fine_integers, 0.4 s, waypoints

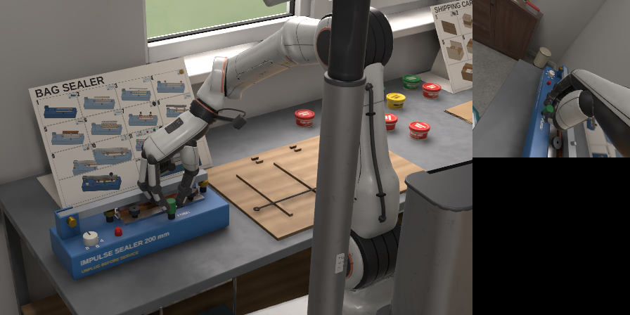R 481 201 109, -4 4 -100, 9 100 3, 12, tips 20 48 176, 34 81 178, 8 82 178, -14 61 79, -31 59 72. Base. Camera -729 631 887, 80 -39 -47, -43 -90 1
48114,20074,10907,-1402,-30939,-531,1220,2013,4821,17645,3389,8139,17800,825,8202,17777,-1429,6082,7914,-3122,5944,7194,0,0,0

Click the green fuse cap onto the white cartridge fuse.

48175,19932,10857,-1403,-30936,-546,0,2026,5980,17263,3232,7453,17559,820,7759,17587,-1486,6067,7951,-3056,5925,7243,11,8,2
